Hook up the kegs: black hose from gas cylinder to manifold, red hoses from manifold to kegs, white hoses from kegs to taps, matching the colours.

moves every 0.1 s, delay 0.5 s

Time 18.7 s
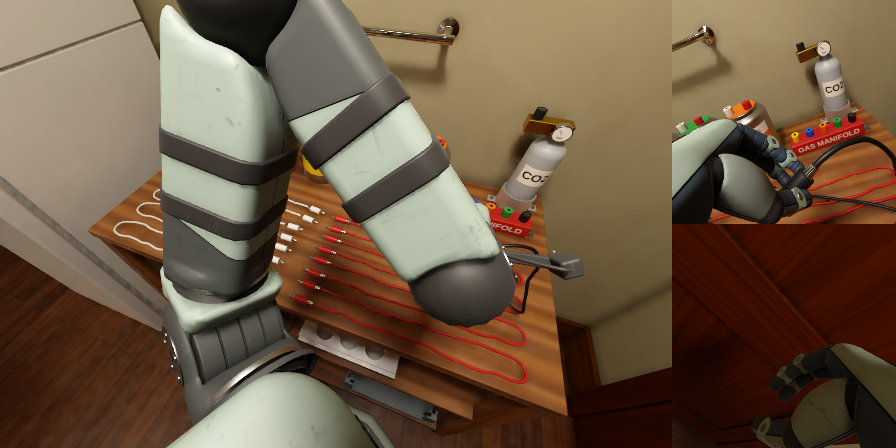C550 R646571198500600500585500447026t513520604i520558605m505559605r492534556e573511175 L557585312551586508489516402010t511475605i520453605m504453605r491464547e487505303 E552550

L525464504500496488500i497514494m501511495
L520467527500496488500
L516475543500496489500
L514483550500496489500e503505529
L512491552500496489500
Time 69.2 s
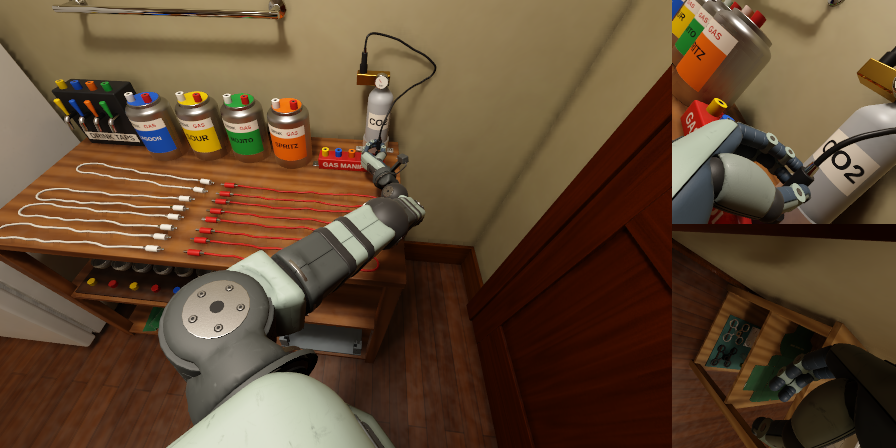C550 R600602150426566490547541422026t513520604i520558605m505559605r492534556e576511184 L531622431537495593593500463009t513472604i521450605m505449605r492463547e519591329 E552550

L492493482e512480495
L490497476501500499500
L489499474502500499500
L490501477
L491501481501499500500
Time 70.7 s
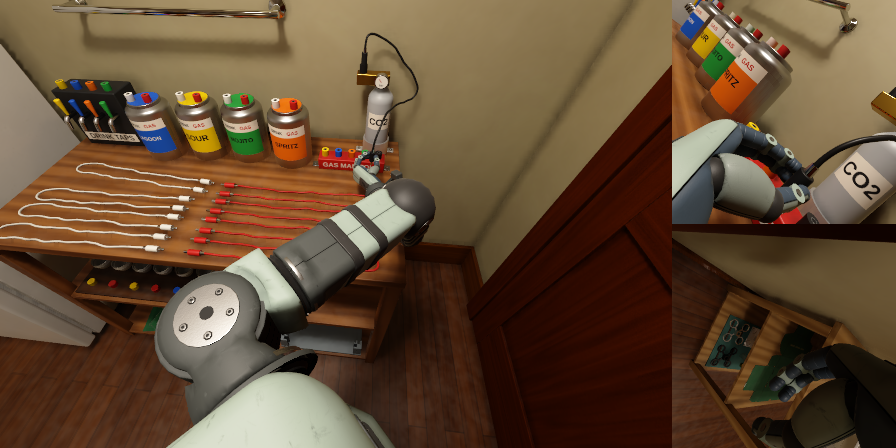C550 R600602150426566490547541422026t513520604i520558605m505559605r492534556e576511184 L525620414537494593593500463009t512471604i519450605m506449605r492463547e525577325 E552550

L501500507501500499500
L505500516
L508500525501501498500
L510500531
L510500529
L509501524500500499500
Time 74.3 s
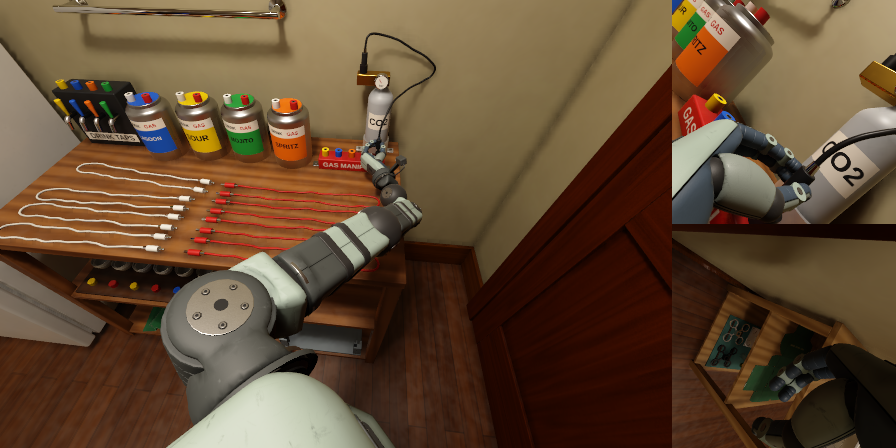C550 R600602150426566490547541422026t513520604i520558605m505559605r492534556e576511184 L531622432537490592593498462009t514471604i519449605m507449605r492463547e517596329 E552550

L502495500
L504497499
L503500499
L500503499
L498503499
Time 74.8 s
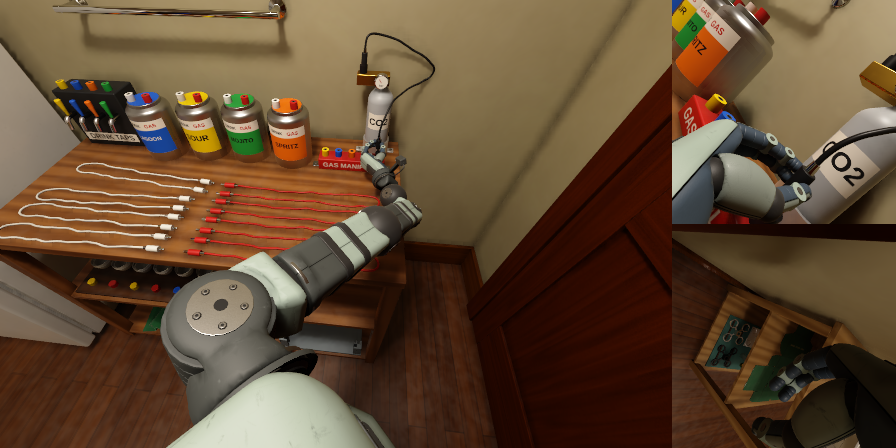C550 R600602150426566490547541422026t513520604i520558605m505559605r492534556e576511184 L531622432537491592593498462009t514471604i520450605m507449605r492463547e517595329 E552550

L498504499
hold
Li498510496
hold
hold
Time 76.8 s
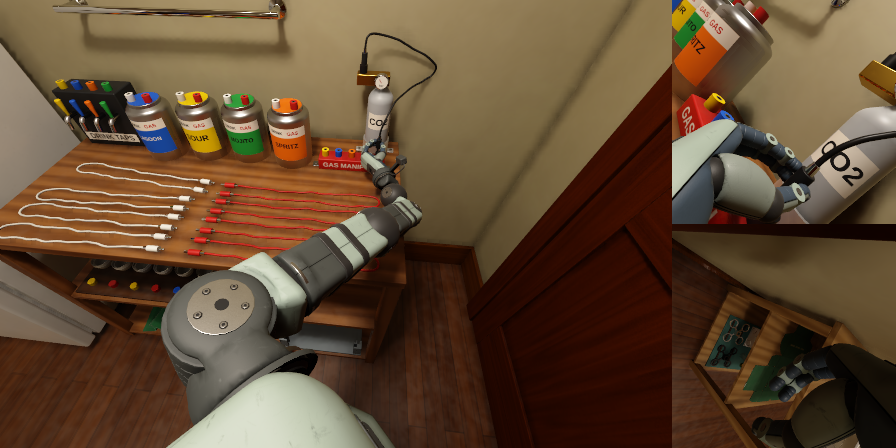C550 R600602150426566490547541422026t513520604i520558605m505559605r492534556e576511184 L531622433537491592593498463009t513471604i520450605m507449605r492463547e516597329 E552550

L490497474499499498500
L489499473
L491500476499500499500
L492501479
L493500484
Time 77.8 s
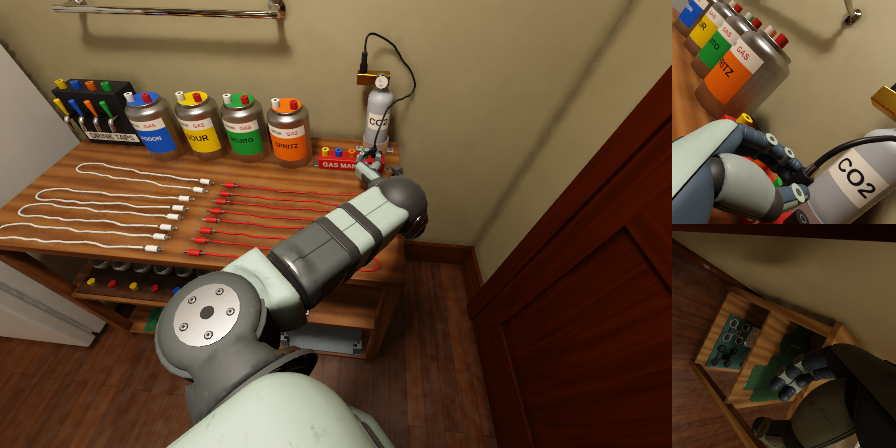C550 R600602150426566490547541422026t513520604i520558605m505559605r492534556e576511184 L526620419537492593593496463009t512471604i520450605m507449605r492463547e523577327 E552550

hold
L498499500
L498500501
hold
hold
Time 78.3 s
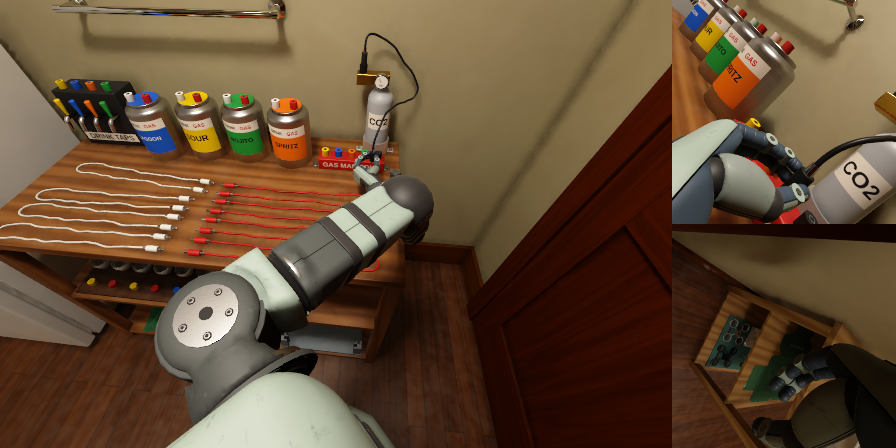C550 R600602150426566490547541422026t513520604i520558605m505559605r492534556e576511184 L525620414537492593593496463009t512471604i520449605m506449605r492463547e525576326 E552550

hold
hold
L502499507499500500500
L506499515
L510498522
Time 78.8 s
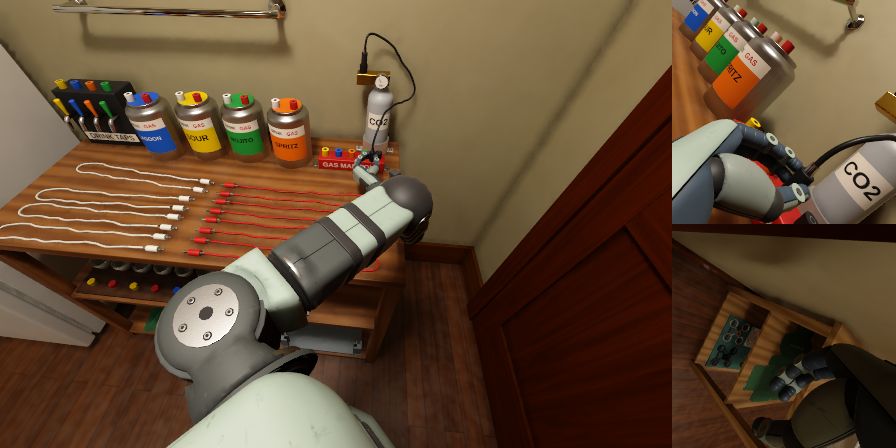C550 R600602150426566490547541422026t513520604i520558605m505559605r492534556e576511184 L525621415537492593593496463009t513471604i520449605m505449605r492463547e524576326 E552550

L512498526
L511498524
L508500520
L505501514500501499500
L503500508
L501499503
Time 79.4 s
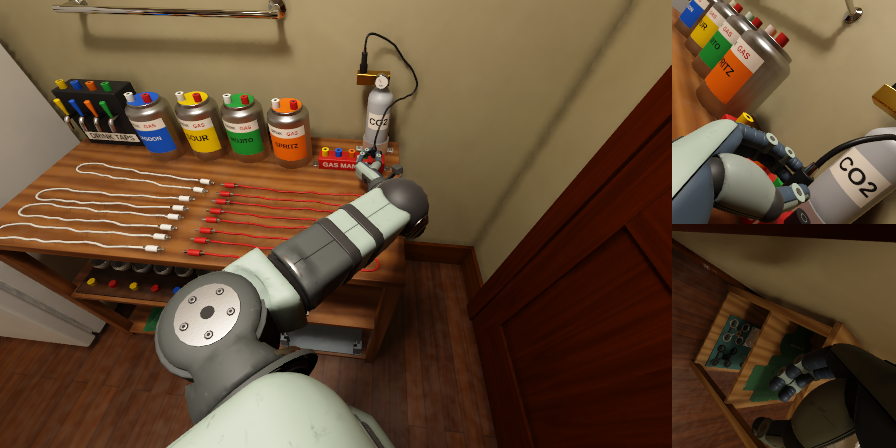C550 R600602150426566490547541422026t513520604i520558605m505559605r492534556e576511184 L527621420537493593593496463009t513471604i520449605m505449605r492463547e523579327 E552550

hold
hold
hold
hold
hold
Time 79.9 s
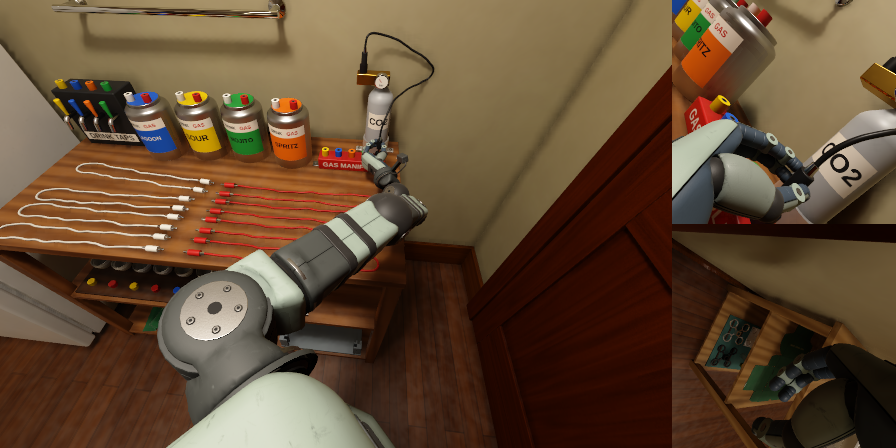C550 R600602150426566490547541422026t513520604i520558605m505559605r492534556e576511183 L531621430537493593593495463009t513471604i520449605m505449605r492463547e520588328 E552550

hold
hold
L498499499
L498500499
L498501499
L498503499
L499503499
L499503499
L499502499
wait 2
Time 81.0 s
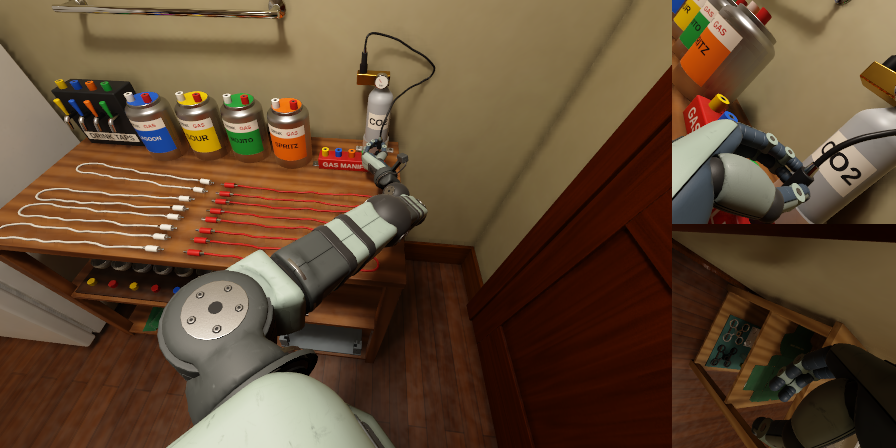C550 R600602150426566490547541422026t513520604i520558605m505559605r492534556e576511184 L531621430537493593593495463009t513471604i520449605m505449605r492463547e519589328 E552550

L499502499499500501500t503476490i498510496m499513494
L499504499500500502500t503475489i498511496
L499506499
L499507499
L499508500
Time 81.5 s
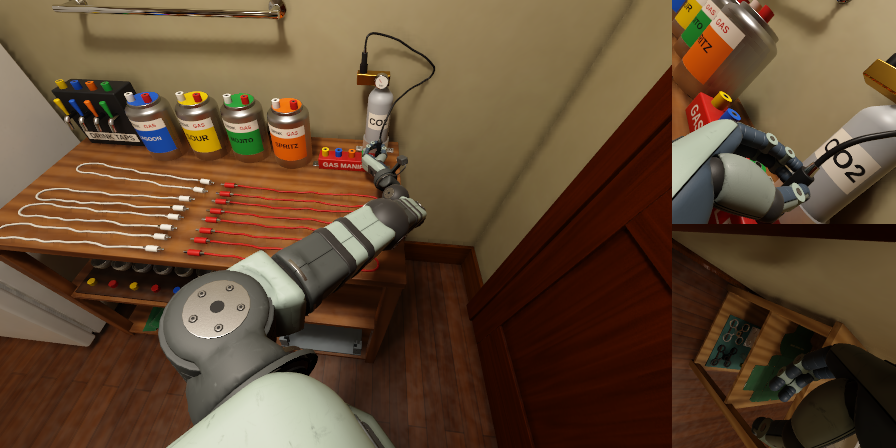C550 R600602150426566490547541422026t513520604i520558605m505559605r492534556e576511184 L531623430537492593593495463009t513471604i520449605m505449606r492463547e519591328 E552550

L499509500
hold
hold
L499502499
L498499499t500482493i498509497m499510496
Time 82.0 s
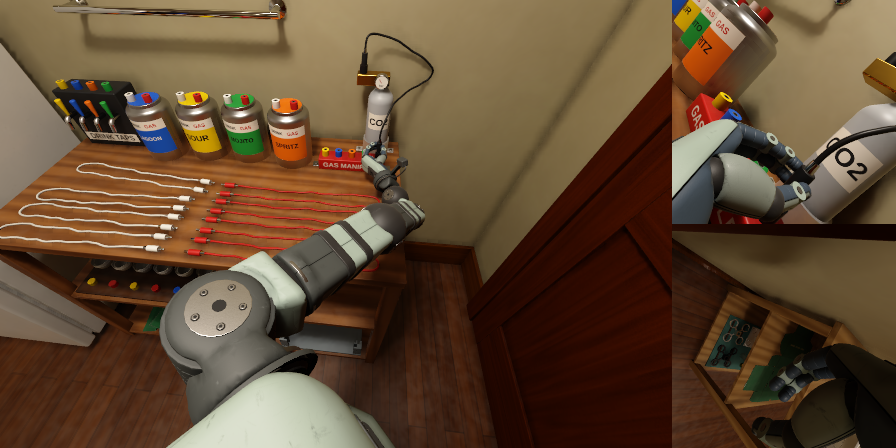C550 R600602150426566490547541422026t513520604i520558605m505559605r492534556e576511184 L531624430537492593593497463009t514471604i521449605m505449606r492463547e518594328 E552550

L499499499t500494498i499503499m500504499
L499499499499500500500t501500500i500499500m500499500
Lt501500500
Lt501500500i500499500m500499500
Lt500500499i500499500
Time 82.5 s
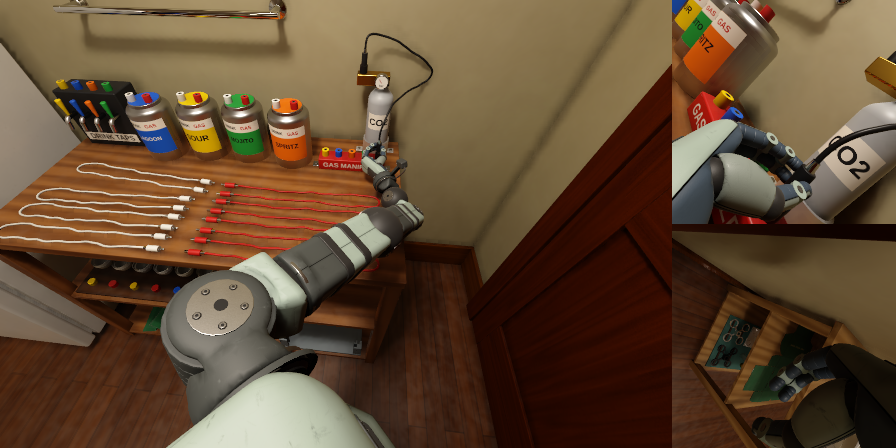C550 R600603150426566490547541422026t513520604i520558605m505559605r492534556e576511184 L531624431537492593593497463009t515470604i521449605m505449605r492463547e518595328 E552550

Lt500502500i500497500m500497500
Lt499507499i500494499m500494499r500501502
Lt498506500i500496500r500502505
Li499498500m500498500r500502505
Lr500502505
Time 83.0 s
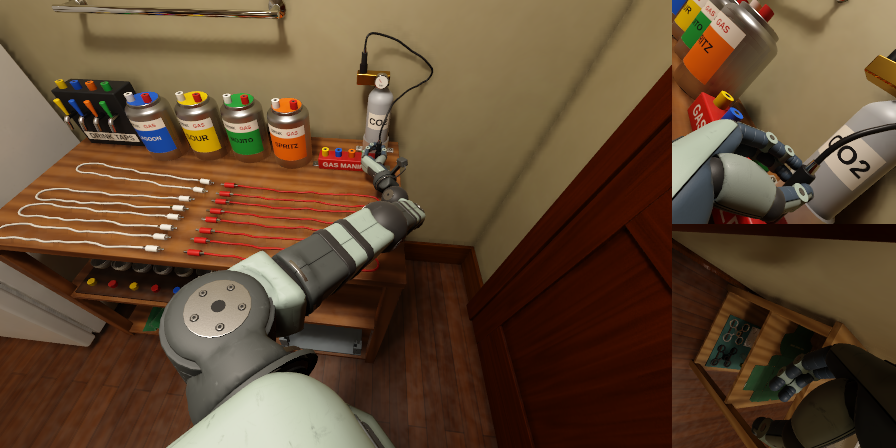C550 R600602150426566490547541422026t513520604i520558605m505559605r492534556e576511184 L531624430537494593593497463013t515473605i521447606m505447606r492463547e518592328 E552550

L499496500497500502500m500501500r500501504
L499494500493500505500
L500492500491500506500r500500502
L500493500491500505500
L500495500495500503500
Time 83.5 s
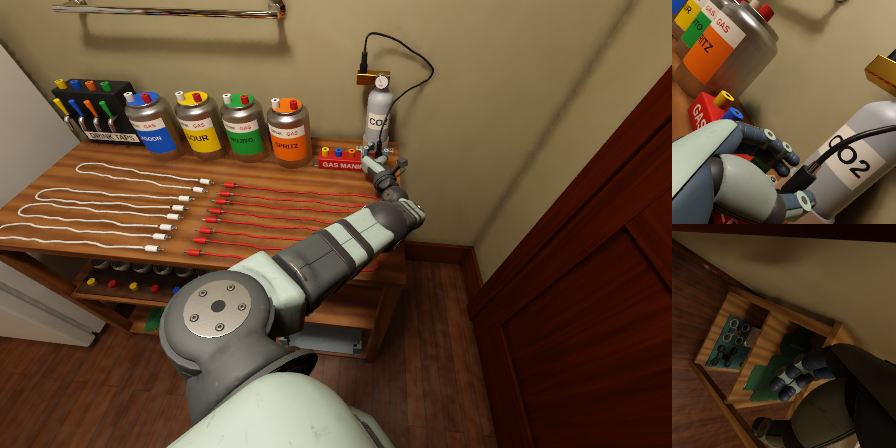C550 R600602150426566490547541422026t513520604i520558605m505559605r492534556e576511184 L531624430537494593593497463024t514479604i521442605m506441605r492465551e518592328 E552550

hold
hold
hold
L498493499t499499500i500501500m500501500
L498488500t500495499i500503499m500502499
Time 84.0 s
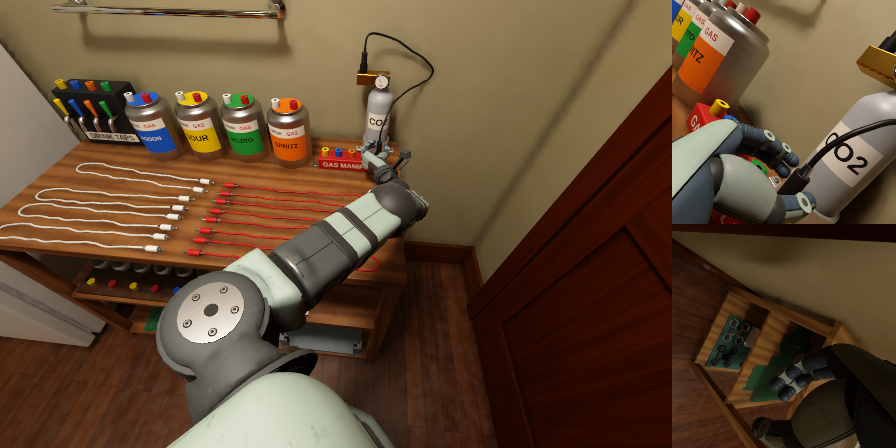C550 R600602150426566490547541422026t513520604i520558605m505559605r492534556e576511184 L532622430537507593593499463024t513479604i520442605m506442605r492466555e521582329 E552550

L498484501t500499500i500501500m500501500
L497486501
L498490500
hold
hold
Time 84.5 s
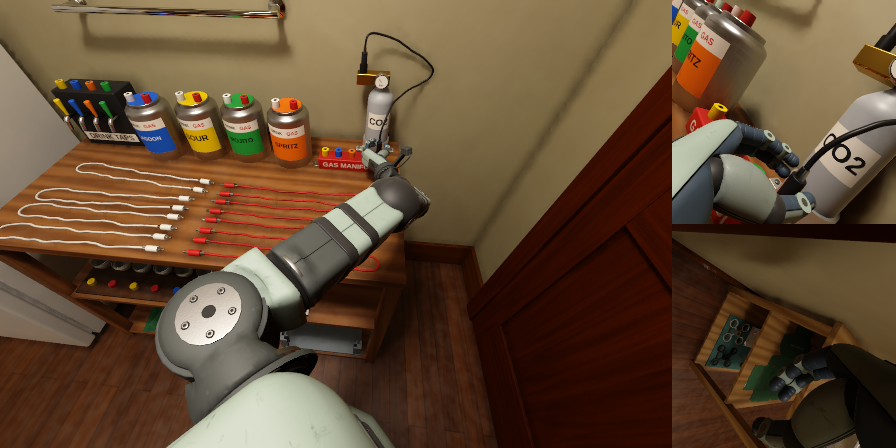C550 R600602150426566490547541422026t513520604i520558605m505559605r492534556e576511183 L532620430537508593593500463023t513479604i520443605m506443605r492466555e521579329 E552550

Lt500499500i500502500m500502500
Lt500496500i500505500m500505500
Li500505500m500505500
Lt500496500i500505500m500505500
Lt500496500i500505500m500505500
Lt500496500i500505500m500505500
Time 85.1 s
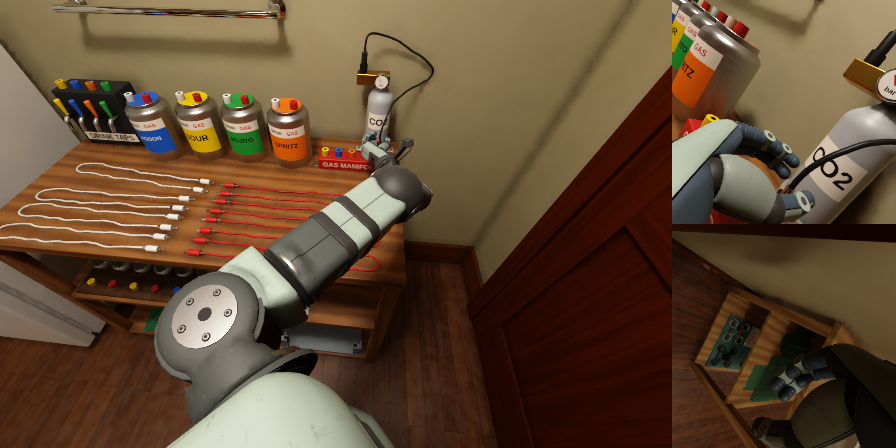C550 R600602150426566490547541422026t513520604i520558605m505559605r492534556e576511184 L531616431537508593593500463022t513478604i520443605m506443605r492466555e521574329 E552550

Lt499496500i500506500m500505500
Lt499496500i500506500m500506500
Lt500496500i500506500m500506500
Lt500496500
Lt500495500i500506498m500500499
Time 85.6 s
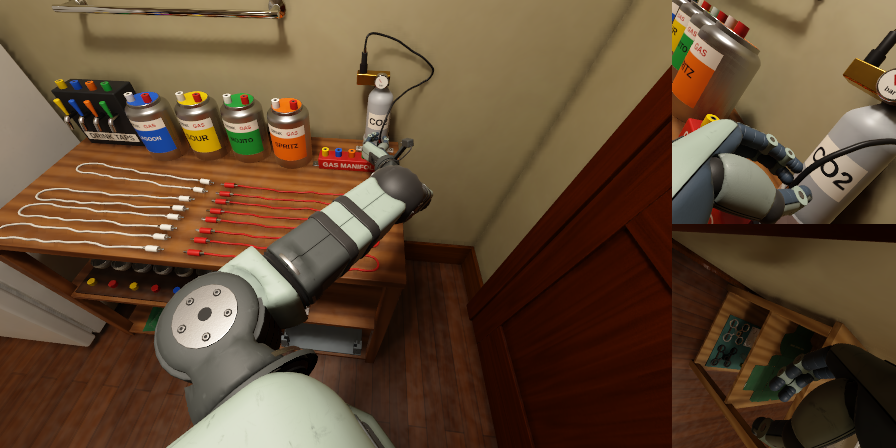C550 R600602150426566490547541422026t513520604i520558605m505559605r492534556e576511184 L531616431537508593593500463009t513472604i520450606m506451605r492466555e521574329 E552550

L500500499t500494500
L500502498t500493499
L500505498t500492499
L499508498t501489496i498503499m499505498r500500499
L499509499r500500498
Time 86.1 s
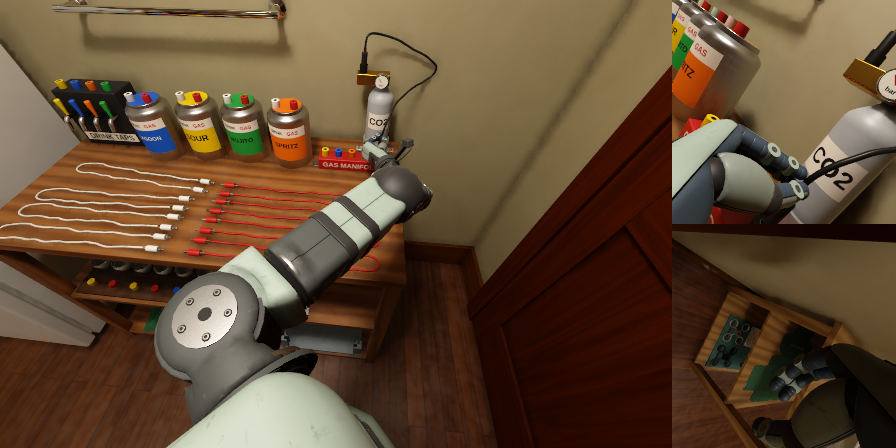C550 R600602150426566490547541422026t513520604i520558605m505559605r492534556e576511184 L531616431537508593593500463000t513469605i520459605m506456607r492466555e521574329 E552550

L500510500m499506498
L500513500t502491496i498505498r500500498
L500517500t503490496m499507497r500500498
L500520500t502493497i499504498m499506497r500499498
L500524500t502493498
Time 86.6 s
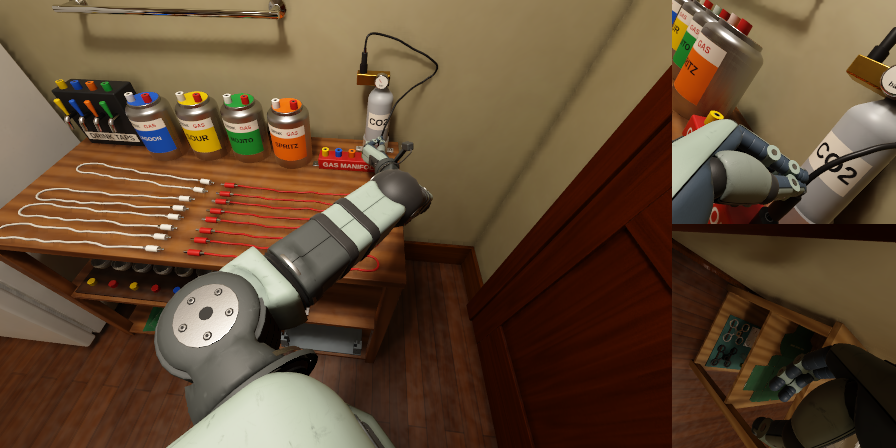C550 R600602150426566490547541422026t513520604i520558605m505559605r492534556e576511184 L532618430537508593593500463000t511464605i520462604m506455606r492466555e521576329 E552550

L500527500m498507497
L499529501
hold
L500526502i499500500r500500501
Li499502499
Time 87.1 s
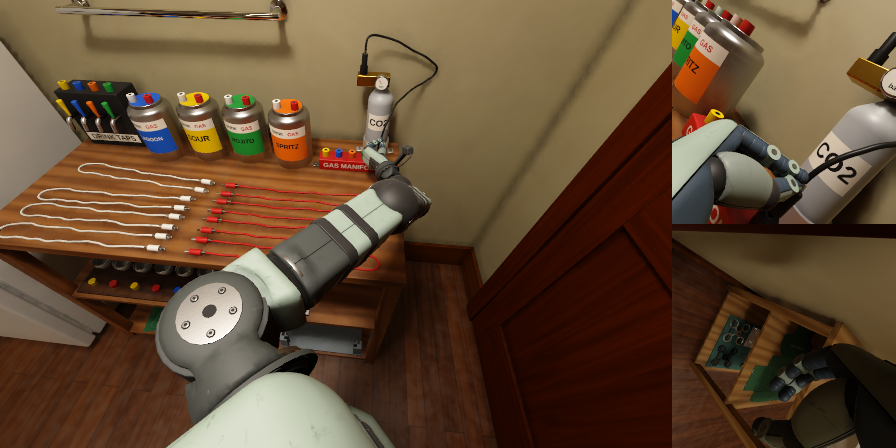C549 R600603151426566491547541422026t513520604i520558605m505559605r492534556e577511185 L532619431537505593593501463000t511463604i520462604m507453607r492466552e521581331 E552550

L502502504
L502497504
L502492504
L502486505
L501482504
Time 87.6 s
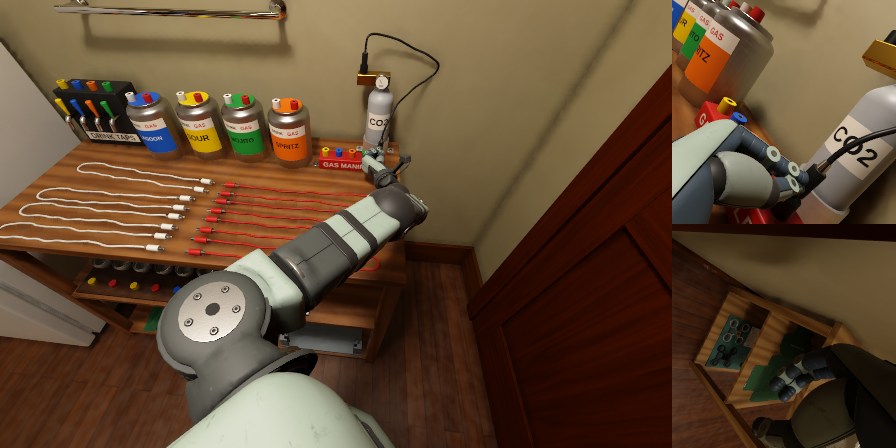C549 R600602151426566490547541422026t513520604i520558605m505559605r492534556e576511185 L532625430536507593593501463000t511463604i519463604m506452607r492465552e521585330 E552550

L501479504
L501482504i500499500
L501486503t505498499i502495502m500503497
L500491503t505509500i503485503m500495498r500501502
L500495502t504516501i502479503m500488499r500501503
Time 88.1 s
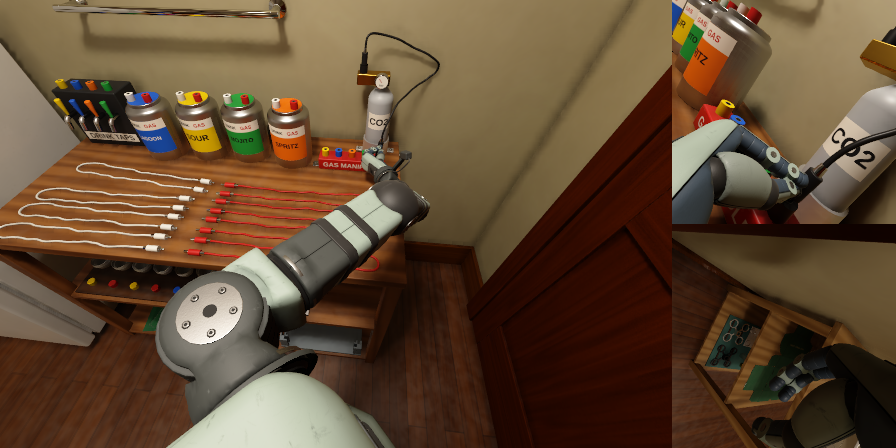C550 R600602150426566490547541422026t513520604i520558605m505559605r492534556e576511184 L531623429537509593593500463000t507463604i519465603m506452607r492465552e521581329 E552550

Lt503516501i500480501
hold
Lt500505500
hold
L497500496e504500496
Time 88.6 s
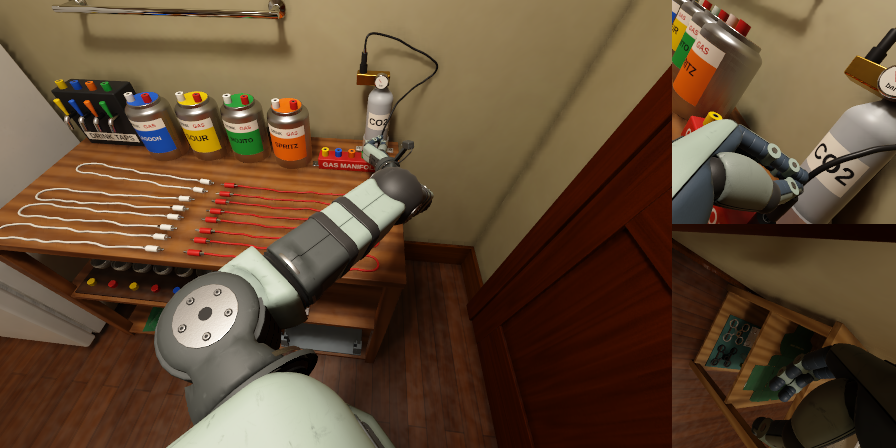C550 R600602150426566490547541422026t513520604i520558605m505559605r492534556e576511184 L532617430537509593593500463000t511466604i521458605m506451605r492466553e521575329 E552550

L495500490e506495495
L492500482
L490501476
L488505472
L487507469
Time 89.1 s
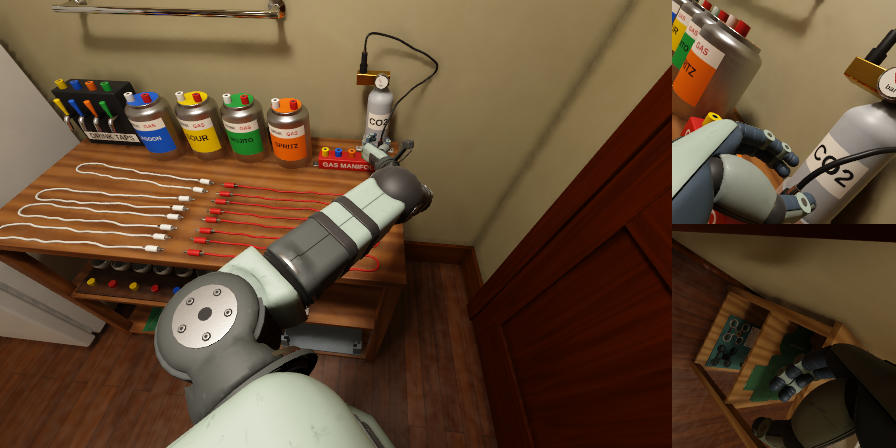C550 R600602150426566490547541422026t513520604i520558605m505559605r492534556e576511184 L532616430537508593593500463025t513480605i520441605m506442605r492466555e521574329 E552550

L487508471
L489507476
L493504486
hold
hold
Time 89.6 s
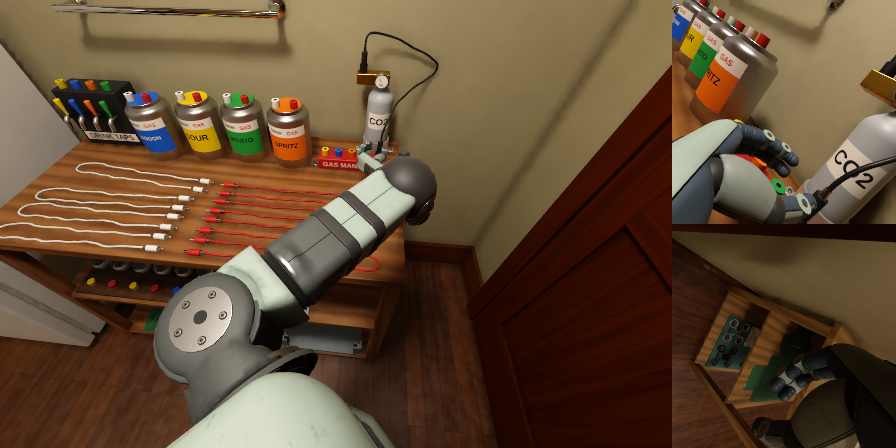C550 R600602150426566490547541422026t513520604i520558605m505559605r492534556e576511184 L527618419537509592593500462026t513480605i520441605m506442605r492466555e524568327 E552550

hold
hold
L499500499
L499501500
hold
hold
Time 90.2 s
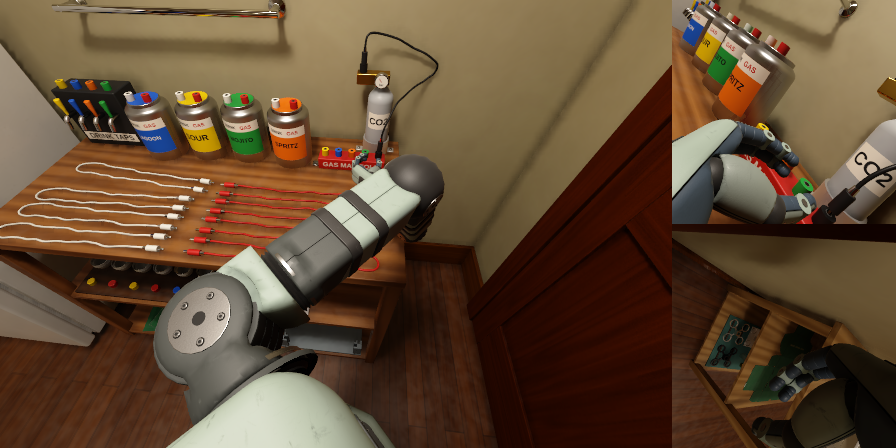C550 R600602150426566490547541422026t513520604i520558605m505559605r492534556e576511184 L524620411538508592593500462026t513480605i520441605m506442605r492466555e525565325 E552550

hold
L503499507
L506499516
L509500526
L511501531
L512501531
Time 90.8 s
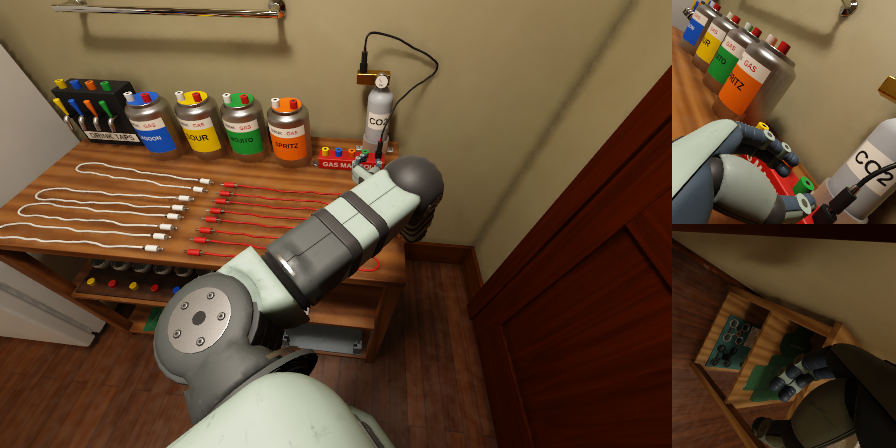C550 R600602150426566490547541422026t513520604i520558605m505559605r492534556e576511184 L524620411537508592593500462026t513480605i520441605m506442605r492466555e525566325 E552550

L511501528
L508501521
L505501514
L503500507
hold
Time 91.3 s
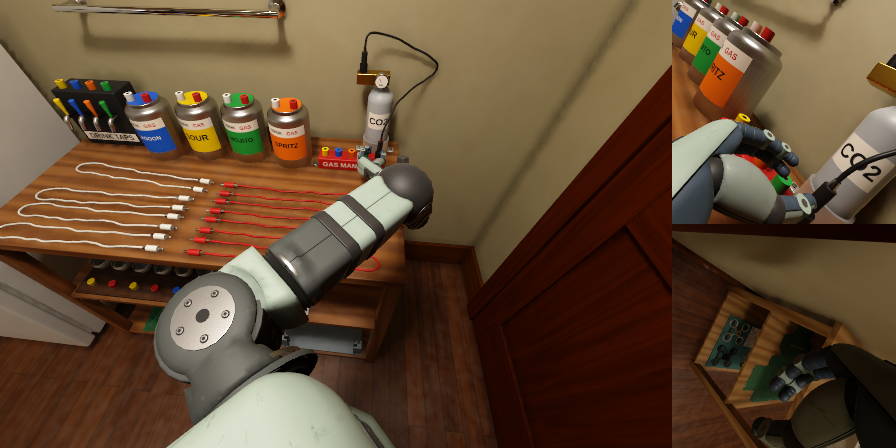C550 R600602150426566490547541422026t513520604i520558605m505559605r492534556e576511184 L529621422537508593593500463026t513480605i520441605m506442605r492466555e523571327 E552550

hold
hold
hold
hold
hold
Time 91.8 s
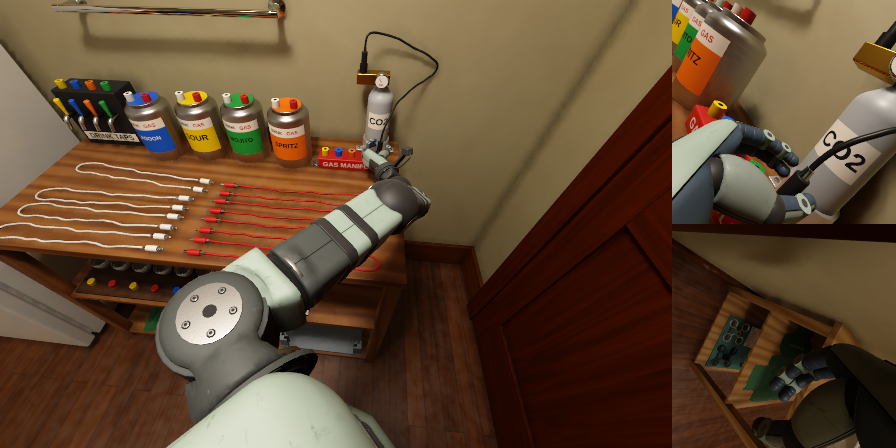C550 R600602150426566490547541422026t513520604i520558605m505559605r492534556e576511184 L532622431537508593593500463026t513480605i520441605m506442605r492466555e521581329 E552550

L498499499
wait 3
L499493500t500497500i500501500m500501500
L500487500t501492498i500504499m500504499r500500499
L500484500t500497500i500501500m500501500r500499500
L500486500t500501500i500501500r500500501
L499491501m500499500r500500501
L499497500
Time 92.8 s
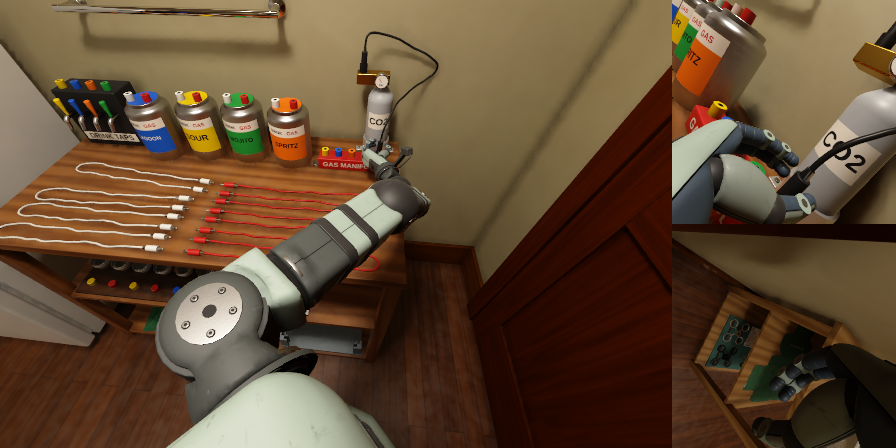C550 R600602150426566490547541422026t513520604i520558605m505559605r492534556e576511184 L532622431537508593593500463026t513480605i520441605m506442605r492466555e521580329 E552550

hold
Lt500498500i500501500m500502500
Lt500495500i500505500m500505500
hold
Lt500496500i500505500m500505500
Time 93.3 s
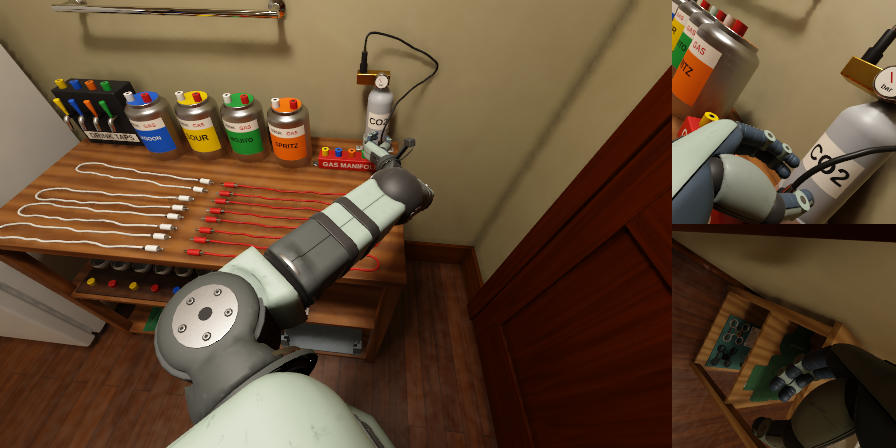C550 R600602150426566490547541422026t513520604i520558605m505559605r492534556e576511184 L533616431537508592593500463021t513477604i520443605m506443605r492466556e521575329 E552550

Lt500496500i500505500m500505500
Lt500496500i500505500m500505500
Lt500496500i500505500m500505500
Lt500496500i500505500
Lt500496500i500505500m500499500
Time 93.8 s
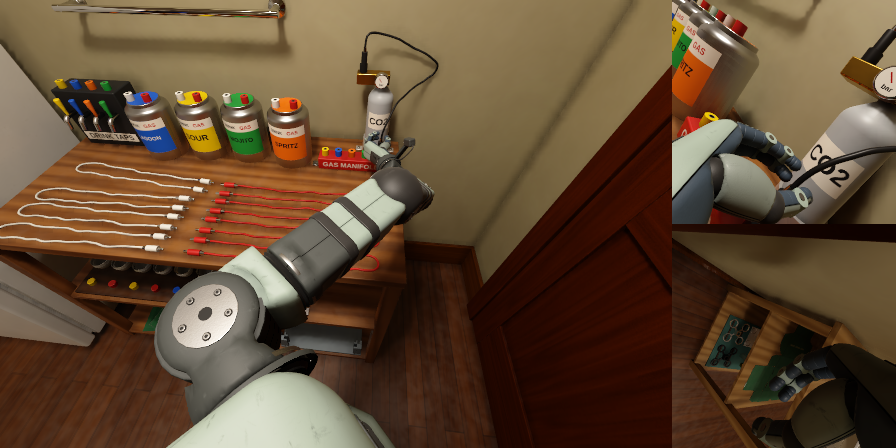C550 R600602150426566490547541422026t513520604i520558605m505559605r492534556e576511184 L533616431537508593593500463013t513474604i520448605m506447605r492466556e521575329 E552550

Lt500495500i500506500
Lt500495500i500506499
Lt500494500i499506498
Lt499493499i499503499
L499499500t500492499i498503499m499501500
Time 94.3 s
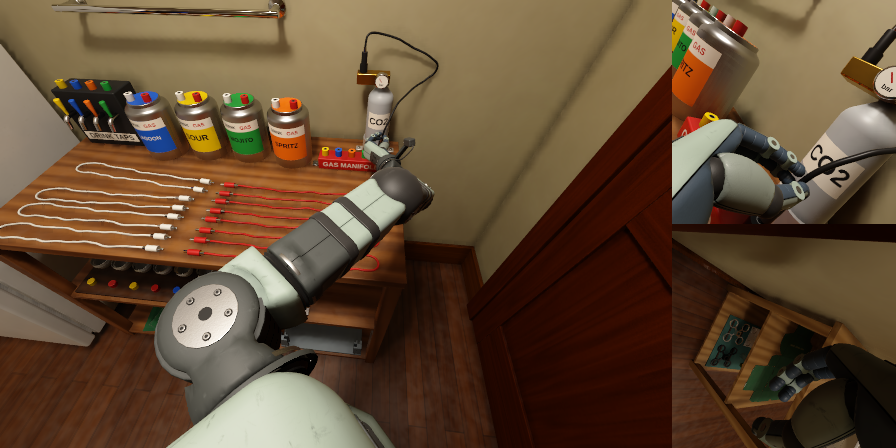C550 R600602150426566490547541422026t513520604i520558605m505559605r492534556e576511184 L532616431537508593593500463002t513469605i520455606m506453606r492466556e521575329 E552550

Lt501487495i497507497m499506498r500500499
Lt502478490i496512494m499511495r500500497
Lt502482493i497510496m500509497
L498501499t502491497i499505498m500505498
L498502498t502495499m500504499r500500498
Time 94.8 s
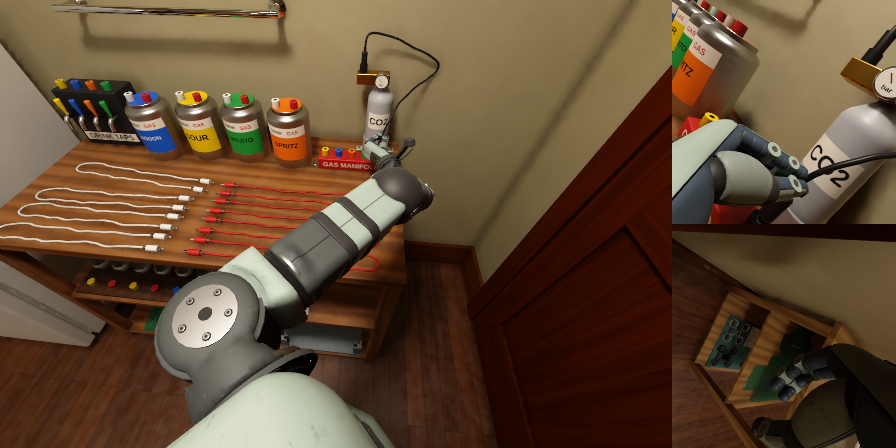C550 R600602150426566490547541422026t513520604i520558605m505559605r492534556e576511184 L533615431537508593593500463000t513466606i521458605m506451605r492466556e521575329 E552550

L498505498i498504498
L499509499r500499498
L499512499t501490497i498505498m499505498
L499515499t501489496
L499519500
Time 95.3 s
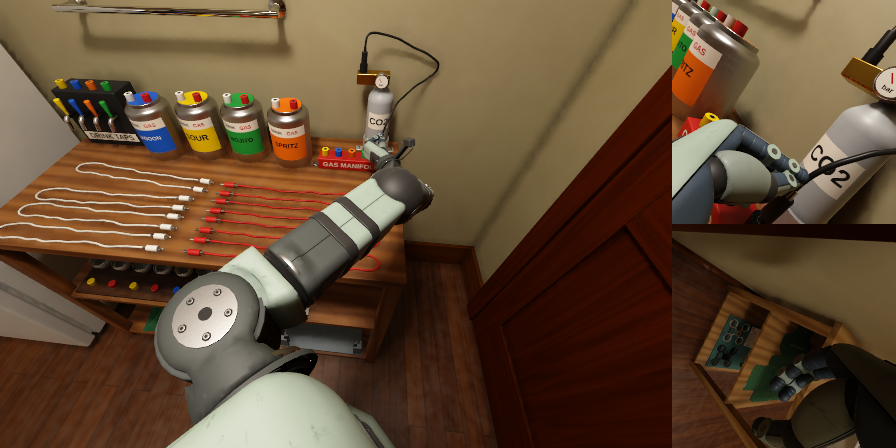C550 R600602150426566490547541422026t513520604i520558605m505559605r492534556e576511184 L532616431537508593593500463000t512459604i520461605m506454605r492466553e521575329 E552550

L498522500t499489496m500506497
L498525500t498488496i495508497m500507497
L499528500t498487495
L499532501t498486494i495510496m499508496r500500499
L499535501t497485494i495512495m498509496
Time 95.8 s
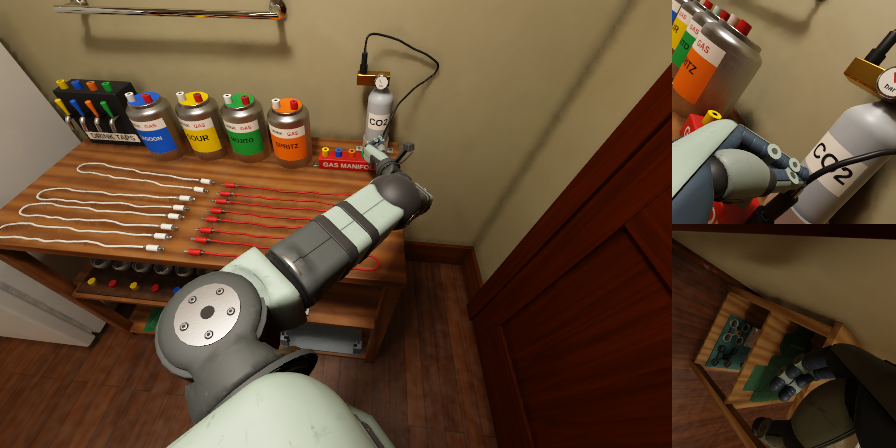C549 R600602151426566490547541422026t513520604i520558605m505559605r492534556e576511185 L533617431537506593593500463000t515460605i522460605m505454606r492465551e521578330 E552550

L500504504499500500500t497484493i494513494m498509495
Lt497484493m498510495
Lt498487494i494511495
Lt499491496i496506498m500507497
Lt499496498i497504498m500505498
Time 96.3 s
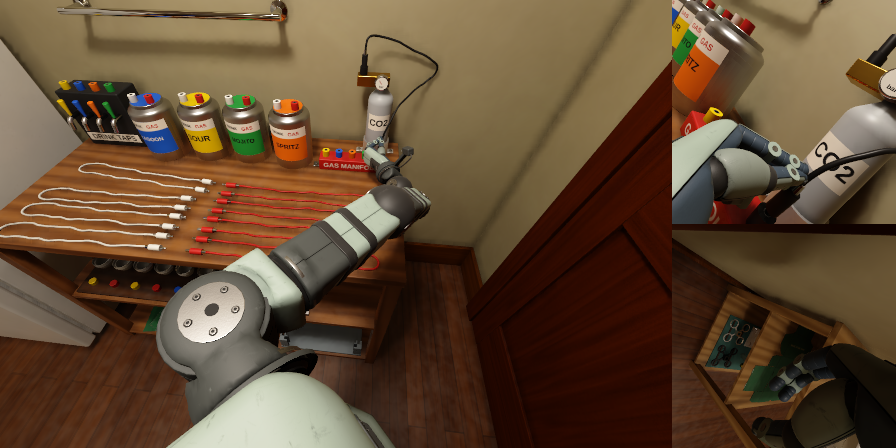C549 R600603152426566491547541422026t513520604i520558605m505559605r492534556e577511187 L533619433537502593593501463000t518459604i524456606m507454606r492465550e521584332 E552550

Lt499495498r500500501
L502502502t499496498
L501502502r500500502
L501502501
R499500501 L500502501
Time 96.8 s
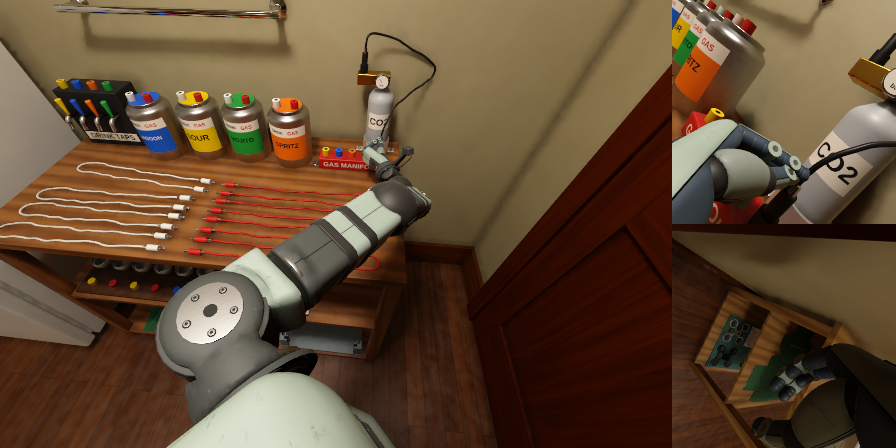C549 R600602151426566490547541422026t513520604i520558605m505559605r492534556e576511185 L532618431536503593593501464000t515457604i522460605m506454605r492465550e521582330 E552550

L500501500
L499501500m499505498
L499501499
L499499500499500500500
L500495500496500500500
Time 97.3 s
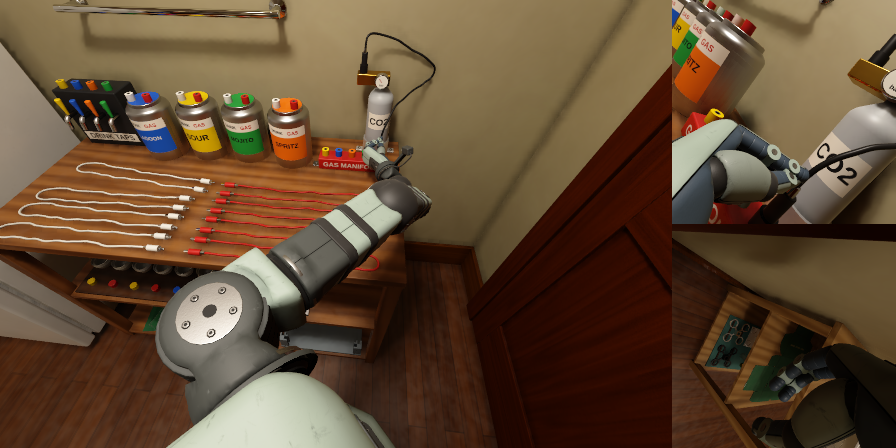C550 R600602151426566490547541422026t513520604i520558605m505559605r492534556e576511184 L532618430536503593593501464000t513458604i521461605m506454605r492465552e521581330 E552550

L499493500494501501500t501495499i498503499m500504498
Lt501504501i500496501m500499499r500501501
Lt501515501i500485502m500491500r500501503
Lt501519500i501481501m500488500r500501503
Lt501522500i500483500
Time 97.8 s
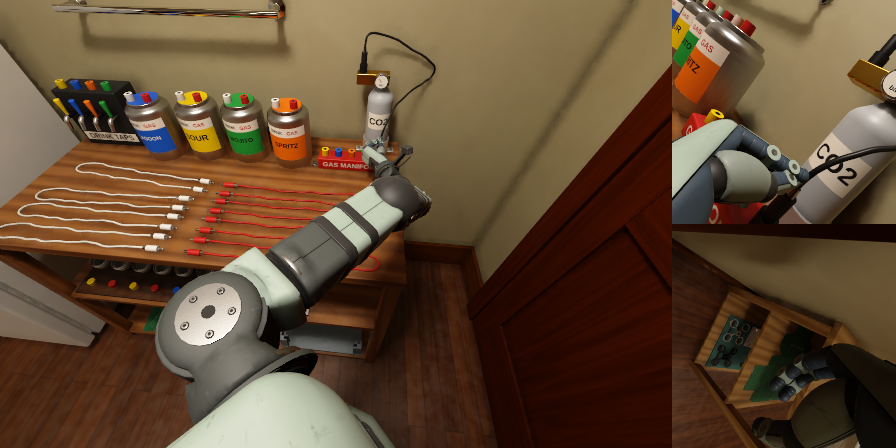C550 R600602150426566490547541422026t513520604i520558605m505559605r492534556e576511184 L532618430537504593593501463000t512459604i521461604m505454606r492465552e521579329 E552550

L499499500t500513499i499490499r500500501
Lt500505500m500498500
hold
hold
hold
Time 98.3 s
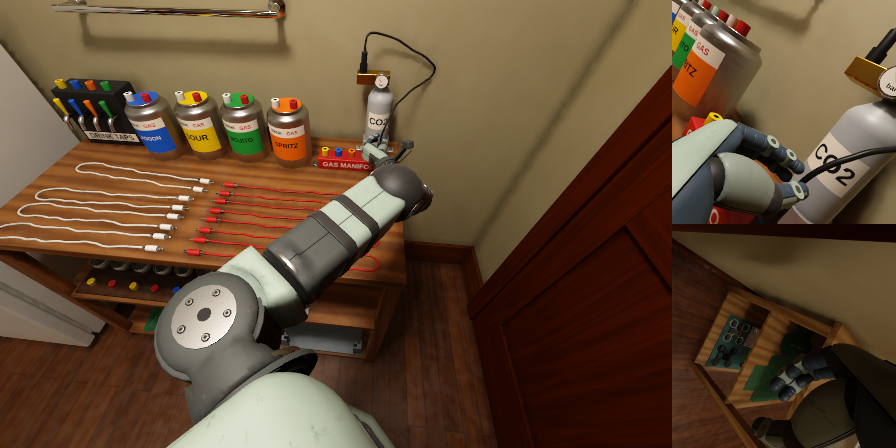C550 R600602150426566490547541422026t513520604i520558605m505559605r492534556e576511184 L532616430537509592593500462013t512472605i521448606m505445605r492466555e521573329 E552550

L497500494
L494500489
L492500482
L490502477
L488505472
L487507471500499499500
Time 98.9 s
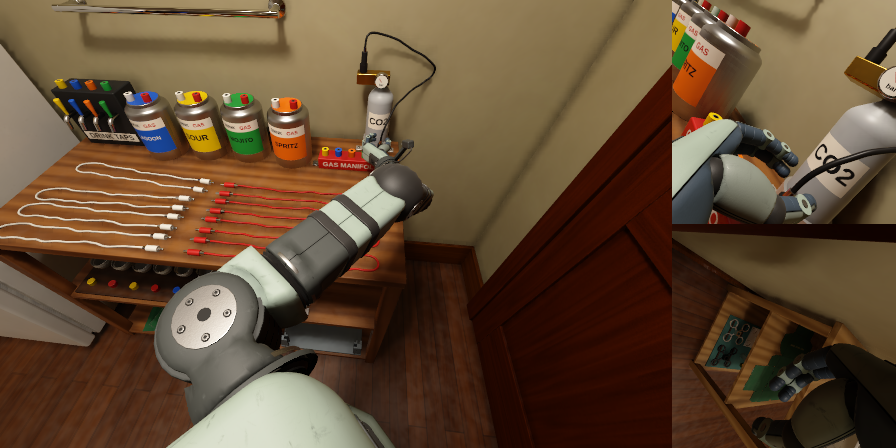C550 R600602150426566490547541422026t513520604i520558605m505559605r492534556e576511184 L532616430537509592593500463026t513480605i520441605m506442605r492466555e521573329 E552550

L488508473
L491507479
L495504488
L497501496
hold
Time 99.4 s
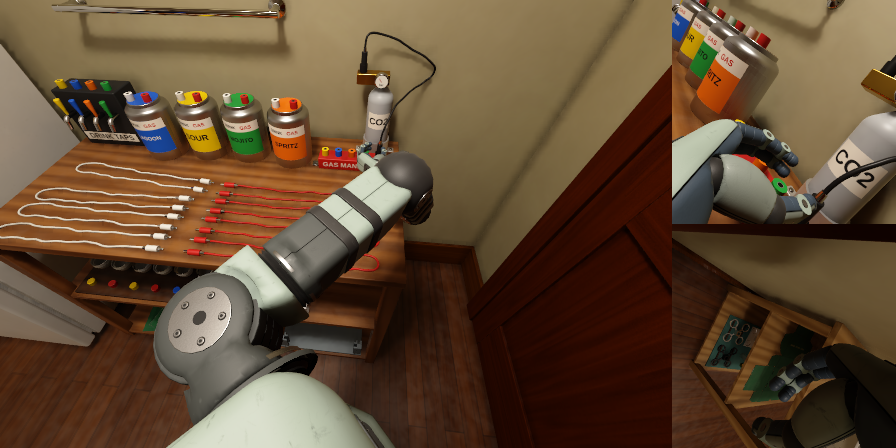C550 R600602150426566490547541422026t513520604i520558605m505559605r492534556e576511184 L527618418538509592593500462026t513480605i520441605m506442605r492466555e522567328 E552550

hold
hold
L499500500
hold
hold
L499500500
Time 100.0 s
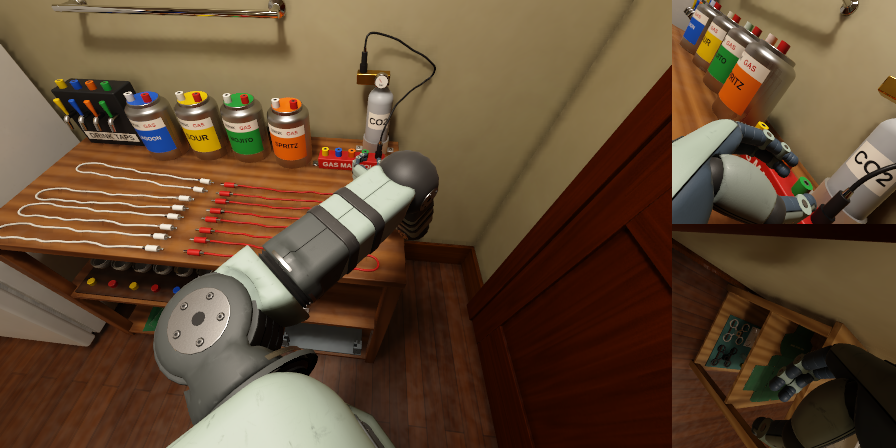C550 R600602150426566490547541422026t513520604i520558605m505559605r492534556e576511184 L524620411537509592593499463026t513480605i520441605m506442605r492466555e524565326 E552550

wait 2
L496491493e503490495
L493481486500501501500
L492470481500503503500
L492465480499505506500
L495468485499508511500
L499475491499511514500
L502482496498512515500
L504485496498513515500
